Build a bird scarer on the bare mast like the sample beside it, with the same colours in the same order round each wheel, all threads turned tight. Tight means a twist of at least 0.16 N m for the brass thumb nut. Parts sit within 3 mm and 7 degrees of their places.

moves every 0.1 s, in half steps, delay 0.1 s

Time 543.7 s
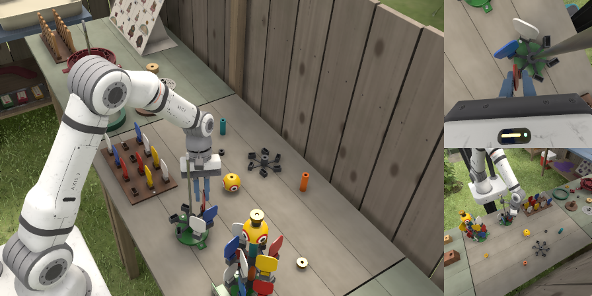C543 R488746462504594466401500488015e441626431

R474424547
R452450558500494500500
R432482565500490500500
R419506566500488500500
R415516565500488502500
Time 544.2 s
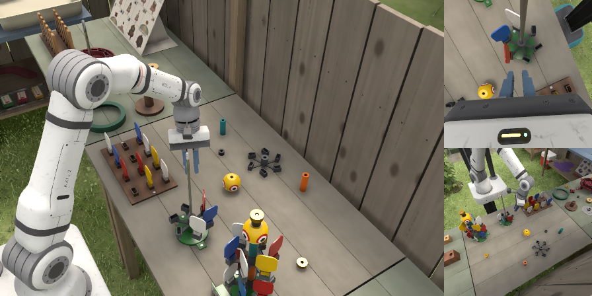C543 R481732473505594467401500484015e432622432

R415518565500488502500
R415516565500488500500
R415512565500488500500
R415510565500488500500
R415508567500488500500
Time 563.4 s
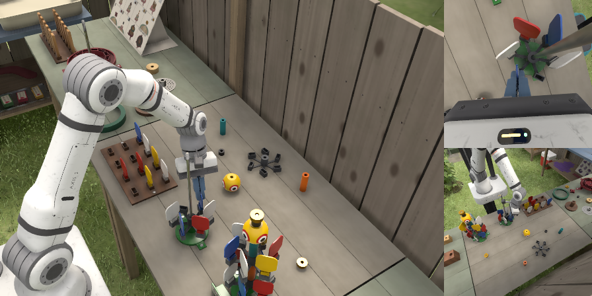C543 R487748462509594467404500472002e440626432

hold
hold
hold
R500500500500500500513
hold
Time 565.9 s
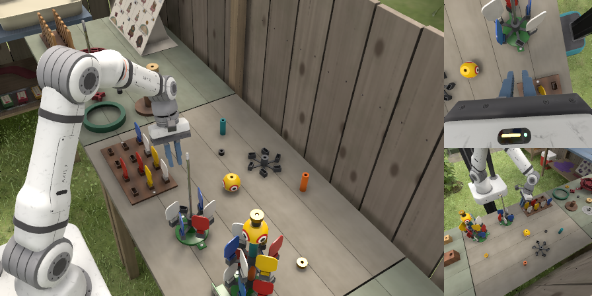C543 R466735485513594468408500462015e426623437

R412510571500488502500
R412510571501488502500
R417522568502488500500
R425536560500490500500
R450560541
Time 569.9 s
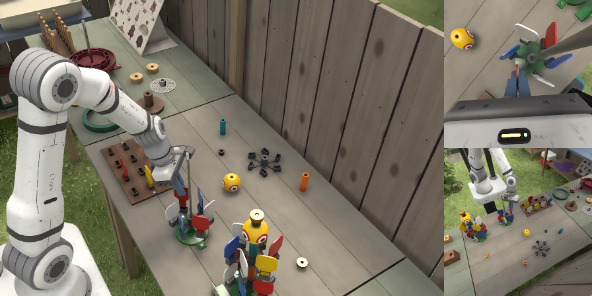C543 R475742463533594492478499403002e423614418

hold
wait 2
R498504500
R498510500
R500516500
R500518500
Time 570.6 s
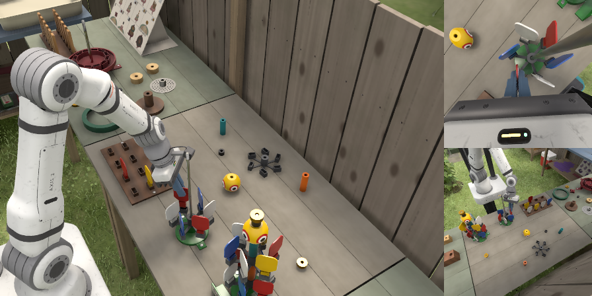C543 R475743463533594492478499403002e423615419

R500520500
R498520500
hold
hold
R500500498
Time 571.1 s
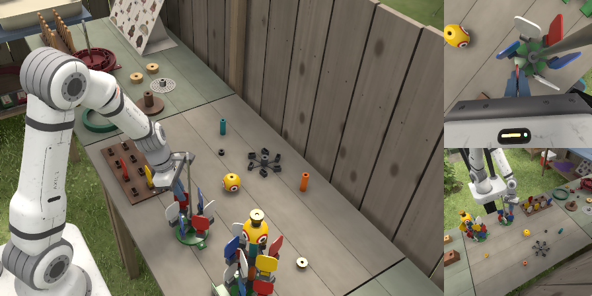C543 R474748463533594492478499403002e425616423

hold
R500500500
hold
hold
hold
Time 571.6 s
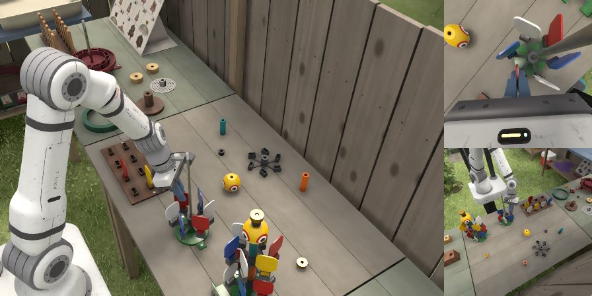C543 R474748463533594492478499403002e425616423

hold
hold
hold
hold
R500500500500500500513
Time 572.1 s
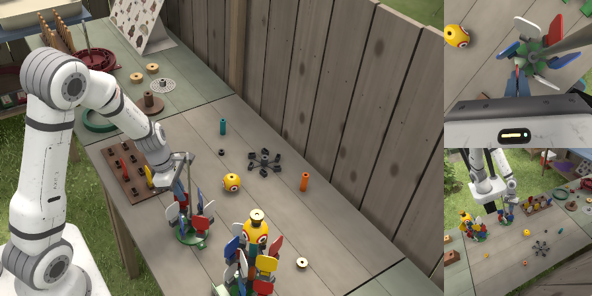C543 R474748463533594492478499403002e425616423

hold
hold
hold
hold
hold
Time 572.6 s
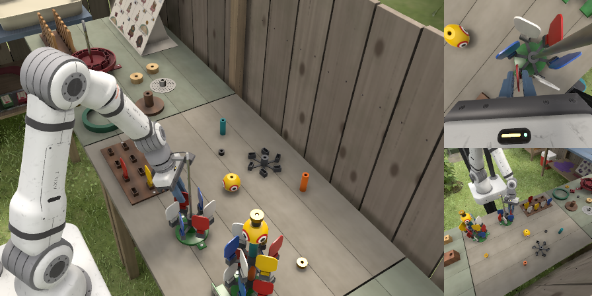C543 R475748463533594492478499403015e425616423

hold
hold
hold
hold
R489474501
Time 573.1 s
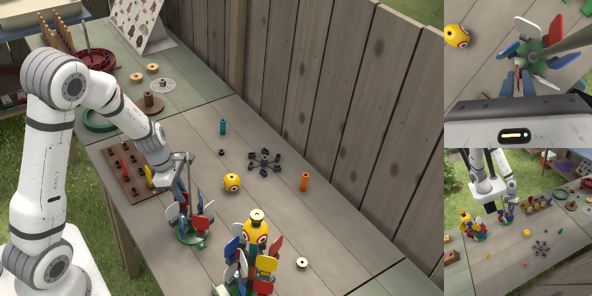C543 R475748463533594492478499403015e425616423

R482446506
R483428510
R496430517499500498503
R536456528497498495500
R574486535498498493505
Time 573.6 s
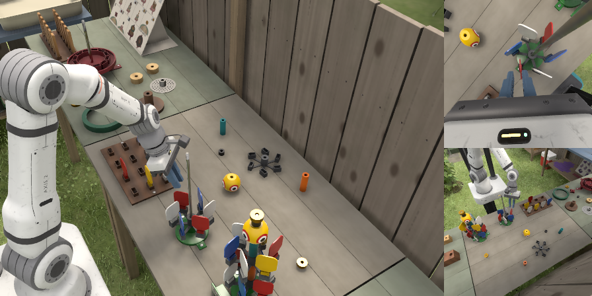C543 R473734466534594492478499402018e419612415

R597506539498498491500
R603512540499498489500
R603514540499498489500
R605516541499496489505
R607516541499496487500
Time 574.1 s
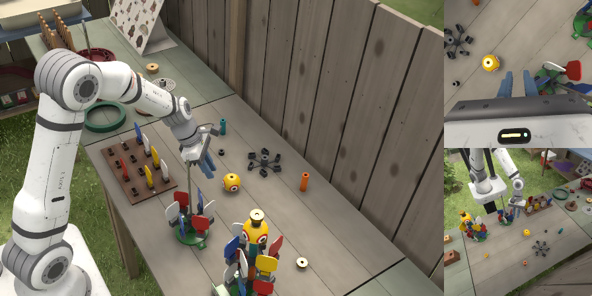C543 R498736476541591490480499402024e430619425

R608512539499496487504
R608510539497496487500
R607510541498496485503
R607510541498496483500
R607508541498496483506
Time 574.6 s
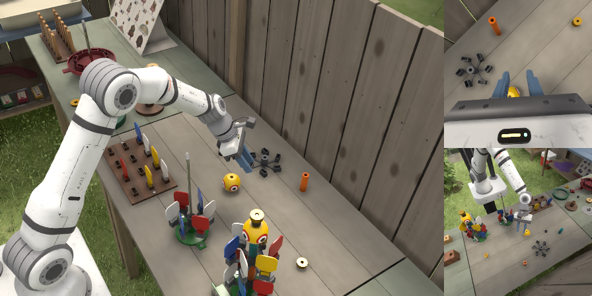C543 R527739487552585490483499401032e445631436

R608510539498496483500
R607518535500496485500
R603534526499496487500
R595548516501496490500
R574552508
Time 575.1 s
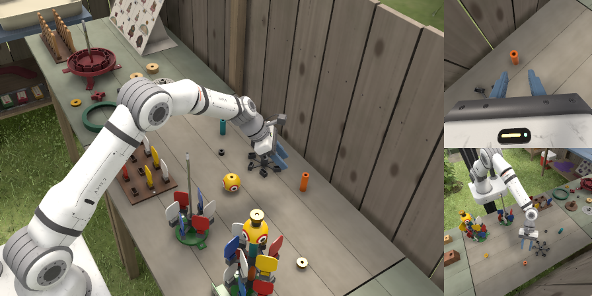C543 R554745495562578490486499401038e460648445

R551546501501498496500
R525526498
hold
hold
hold
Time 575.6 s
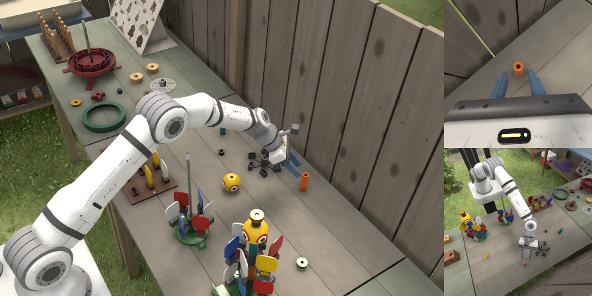C543 R564753496563577491487499401038e467659447

R509512498
R517524496
R524532496
R526530496
R524528496
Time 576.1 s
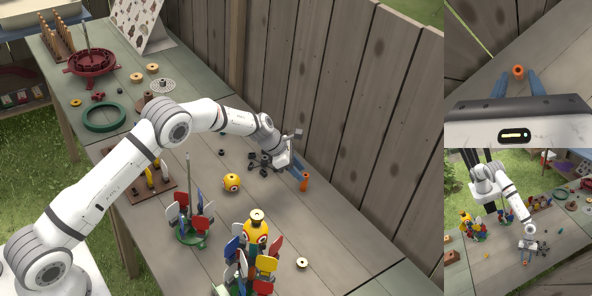C543 R567758495563577491487500401038e470663448

R519524497
R513514499
R504504499
hold
hold
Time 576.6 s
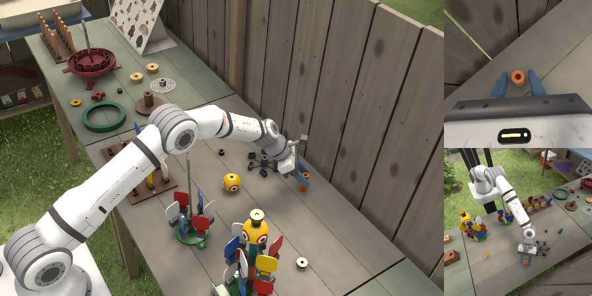C543 R571762495563577491487500401038e473668448

R500500500500500500462
hold
hold
hold
hold
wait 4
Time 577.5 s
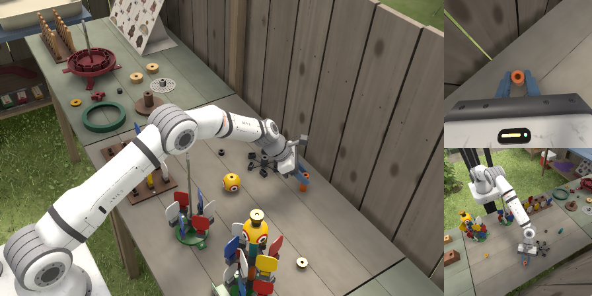C543 R571762495563577491487500401021e473668448

hold
R500494500
R498470500
R495442497
R484416492500504500500
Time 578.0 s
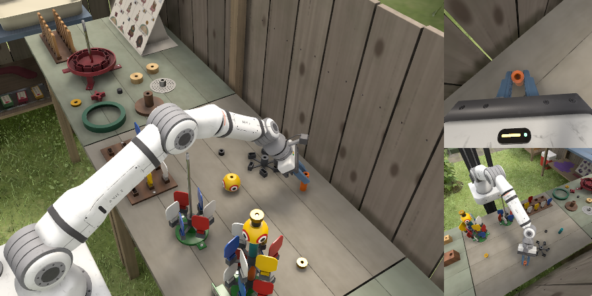C543 R571760495563577491487500401021e472667448

R470404486500508500500
R450406477498510500500
R434416467498514501500
R423426462500518502500
R418434459500518500500
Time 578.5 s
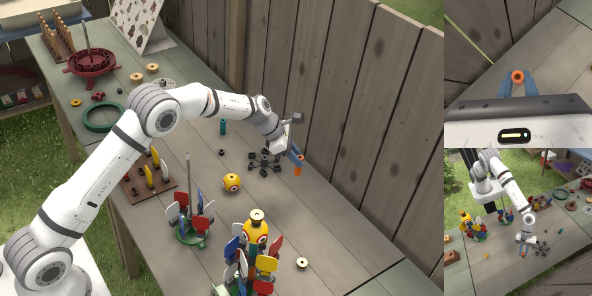C543 R561737490563577486480499402021e463648443

R416436458500518500500
R414436458500520502500
R416436458500520502500
R416436458500518500500
R416432458500516500500
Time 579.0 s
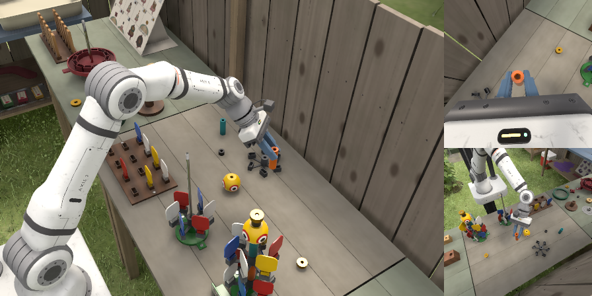C543 R541721480560577477466499406021e447630434

R418432459498516501500
R420432459498518501500
R419432461500518500500
R419430461500516500500
R417430461500516502500
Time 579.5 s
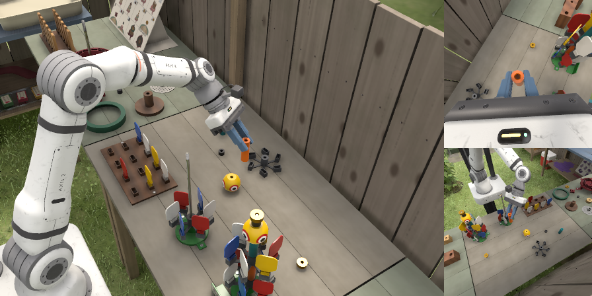C543 R518701468556576468451500413021e430617422

R419430461500516502500
R419430461500516500500
R420430459500516500500
R421432462498516501500
R428442465498514501500
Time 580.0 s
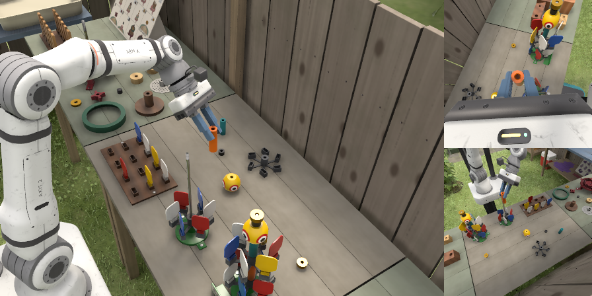C543 R496682458551577461439500421021e415610407

R437460470500512500500
R458496479500508500500
R478526490
R494528499
R498510500500502502500
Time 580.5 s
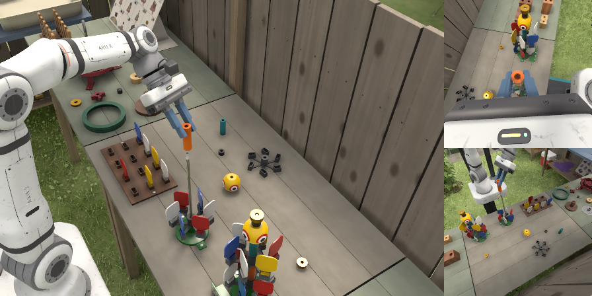C543 R482676451548576456433499426021e409608399

hold
hold
R502506500500500498500
R502512500
R500518500
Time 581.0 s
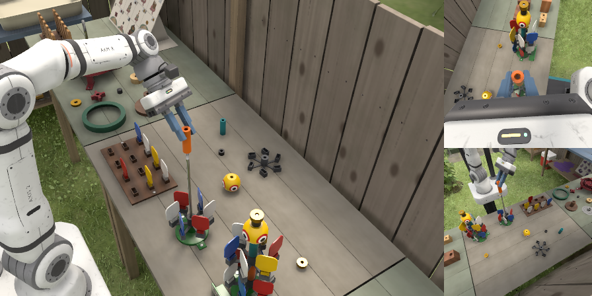C543 R482678451547577456432499427021e409608399

R500524500
R500542500
R500560500
R500582500
R500596500
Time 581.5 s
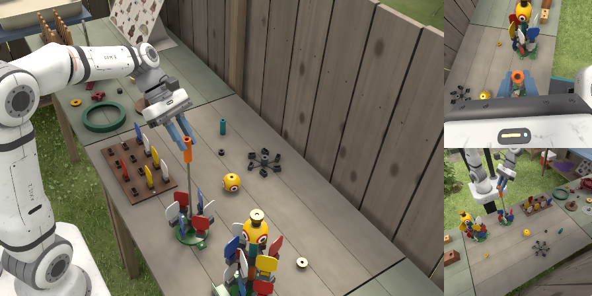C543 R482688451547576456432499427021e411609402

R500604500
R500606500
R500606500
R500604500
R500604500
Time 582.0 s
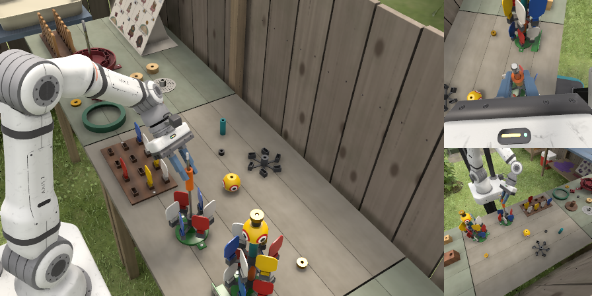C543 R482715451547576456432499427021e418612414

R500602500
R498588500
R498566500
R498542500
R500524500
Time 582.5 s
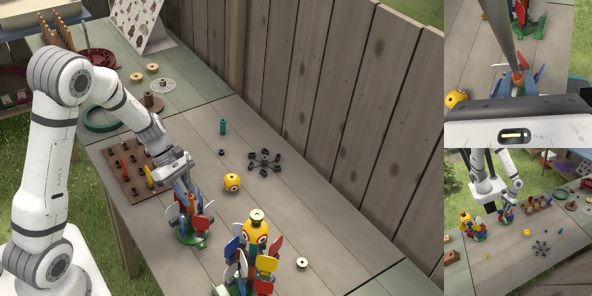C543 R482740451547576456432499427020e426619429

R500510500
hold
R500500500
hold
hold
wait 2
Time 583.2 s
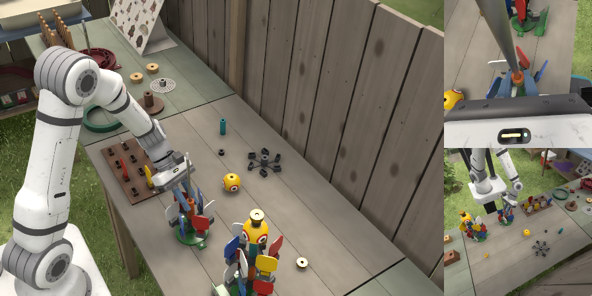C543 R482743451547576456432499426020e428621431

hold
hold
hold
R500500500500500502513
hold
hold
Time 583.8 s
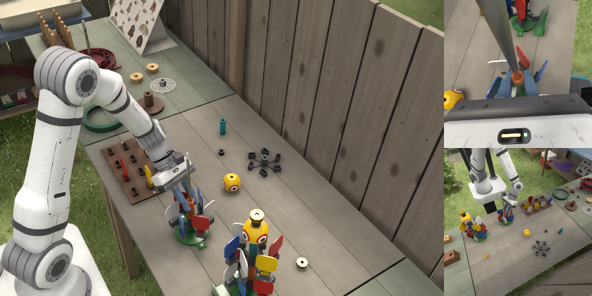C543 R482743451547577456432499426020e428621431

hold
hold
hold
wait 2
R487478511
R475458525
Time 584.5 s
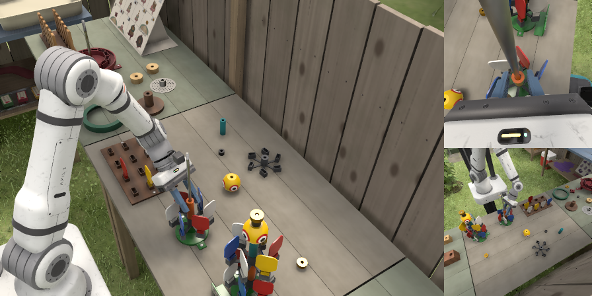C543 R482743451547577456432499426033e428621431

R467440539
R472440553500498500500
R502464566500494500500
R535496575500490500500
R559520579500488500500
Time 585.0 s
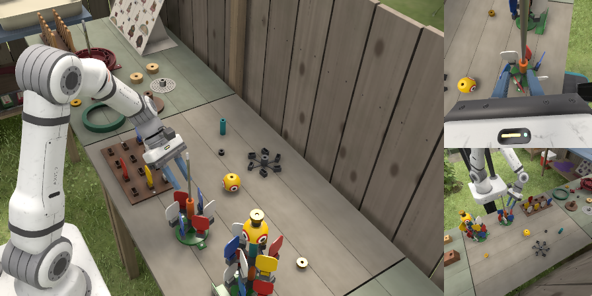C543 R477731462548577457434499425033e422618429

R567530579500488500506
R569532577500488498500
R571534578500486498500
R571534580500486500500
R569532579500486500500
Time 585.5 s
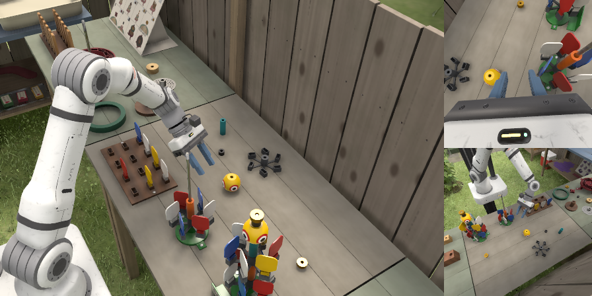C543 R494738483552576462442499418039e431630444

R568530581502484499500
R566530583502482499500
R563528586500482500500
R562526590500482500500
R562524590500480498500
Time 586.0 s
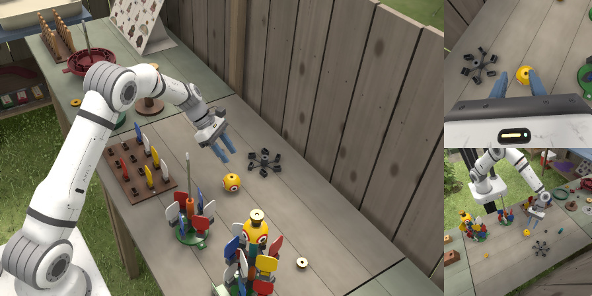C543 R511746505556577469454498411039e441646457

R561526585502480499500
R566540572502482499500
R569552552500484498500
R562554526
R544544507
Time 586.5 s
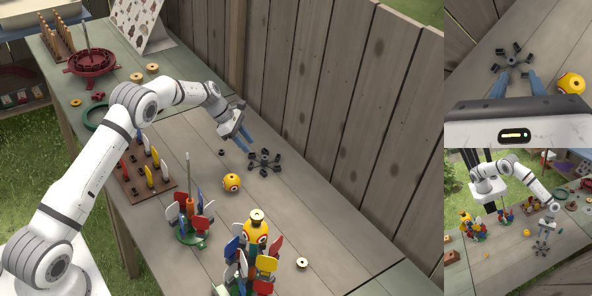C543 R528756525561577479468499405039e450667467

R523524498502498500500
R509508498
hold
hold
R507510498
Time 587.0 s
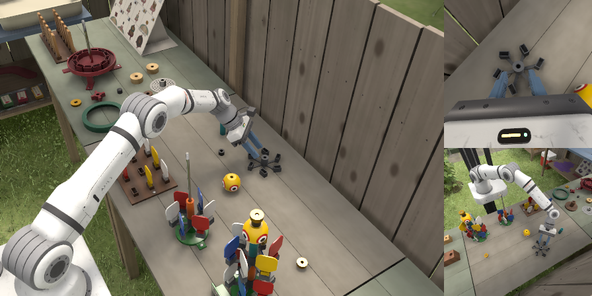C543 R534762526561577480470499405039e453674468

R517522492500500498500
R523530489
R525530492
R523528491
R520526493
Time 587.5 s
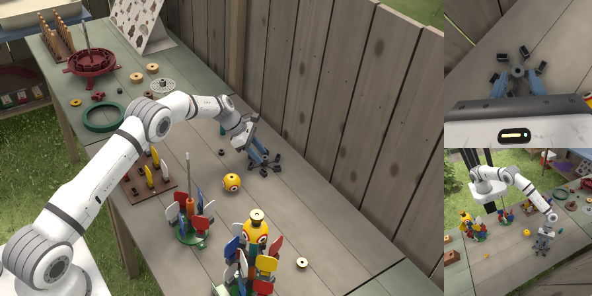C543 R538767525561576480470499405039e456678468

R511514497
hold
hold
hold
R500500500500498500460
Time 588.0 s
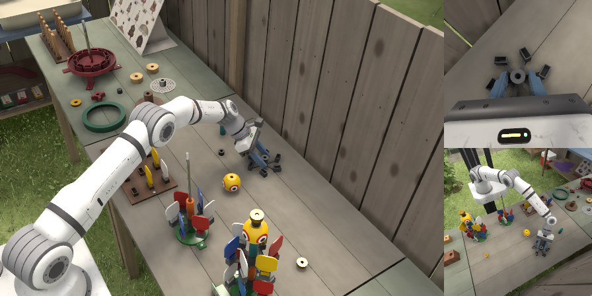C543 R541771523561576480470500405039e458681468

hold
R500500498500500500500
hold
R500500500
hold
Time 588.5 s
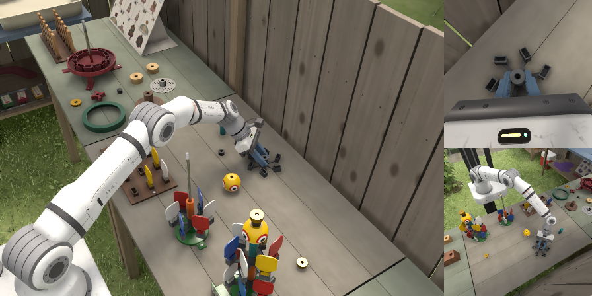C543 R541771523562576481471500404025e458681468

R500494500
R498470500
R497442497
R494414492500502500500
R487398484
